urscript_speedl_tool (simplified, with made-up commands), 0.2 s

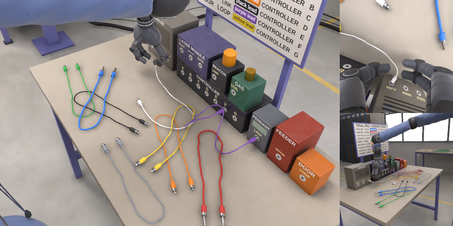R -74 789 1087, 6 99 8, -84 1 55, 25, tips 0 -25 159, 15 23 160, -15 23 160. Base. Camera 874, 0 70 71, 100 0 0

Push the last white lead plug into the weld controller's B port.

speedl(in_tool([0.242, -0.079, -0.028, -0.15, 0.01, -1.50]), a=5)
rq_move(213)
set_thumb([0.000, 0.000, 0.000])
set_index([0.000, 0.000, 0.000])
set_middle([0.000, 0.000, 0.000])
set_base([0.000, 0.000, 0.00])
